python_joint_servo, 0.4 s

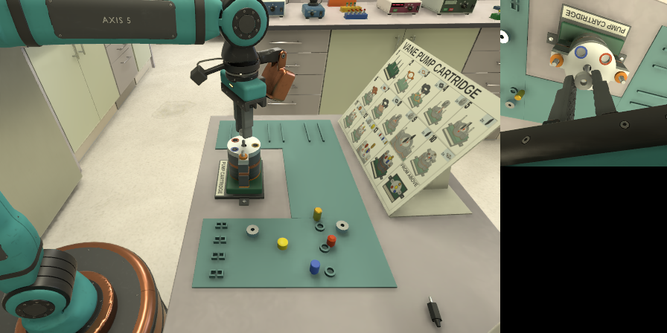R joints -16 -5 100 0 84 -13, 588 153 152, 0 0 -100, -48 87 0, 21. Camera 609 -406 496, -1 78 -63, 100 0 -1
arm.servo_j([-0.282, -0.082, 1.744, -0.003, 1.475, -0.223])
arm.gripper.move(0.021)

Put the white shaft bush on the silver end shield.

arm.servo_j([-0.292, -0.083, 1.760, 0.000, 1.462, -0.233])
arm.gripper.move(0.015)
